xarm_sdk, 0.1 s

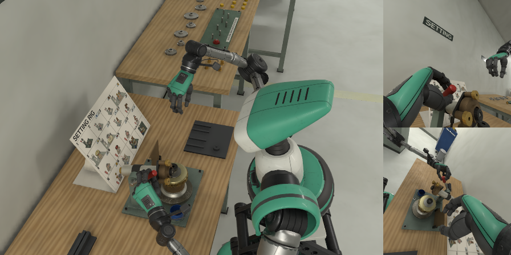R 378 -272 338, -1 0 -100, 57 82 0, 30, tips 14 24 124, 24 69 125, 6 70 125, -10 41 66, -21 39 59. L 480 -15 243, 1 -97 -24, -68 17 -71, 16, tips 14 -32 123, 23 -63 125, 7 -63 125, -10 -43 56, -22 -42 51. Base. Camera 337 922 1321, 0 -74 -67, -100 -1 1
right.set_servo_cartesian([377.7, -272.0, 337.6, -179.8, -0.5, 145.3])
right.set_gripper_position(270)
right.move_thumb(14.4, 23.9, 124.2)
right.move_index(23.9, 69.1, 125.4)
right.move_middle(6.5, 69.6, 125.3)
right.move_ring(-10.1, 40.5, 65.8)
right.move_little(-21.2, 39.4, 59.3)
left.set_servo_cartesian([480.3, -14.8, 243.0, -108.9, -41.3, -166.9])
left.set_gripper_position(138)
left.move_thumb(14.5, -32.3, 123.1)
left.move_index(23.2, -62.7, 125.5)
left.move_middle(7.0, -63.0, 124.5)
left.move_ring(-10.0, -42.6, 56.1)
left.move_little(-22.0, -42.0, 51.0)
base.move(0.0, 0.0, 0.0)

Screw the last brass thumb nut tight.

right.set_servo_cartesian([377.5, -272.7, 337.4, -179.8, -0.5, 145.3])
right.set_gripper_position(271)
right.move_thumb(14.5, 24.0, 124.3)
right.move_ring(-9.8, 40.2, 65.3)
right.move_little(-21.8, 39.5, 58.9)
left.set_servo_cartesian([469.6, -13.2, 228.9, -103.6, -32.5, -170.2])
left.set_gripper_position(6)
left.move_thumb(16.8, -52.3, 115.8)
left.move_index(21.3, -49.0, 120.8)
left.move_middle(6.1, -53.2, 120.7)
left.move_ring(-10.4, -42.0, 56.5)
left.move_little(-21.6, -42.1, 51.1)
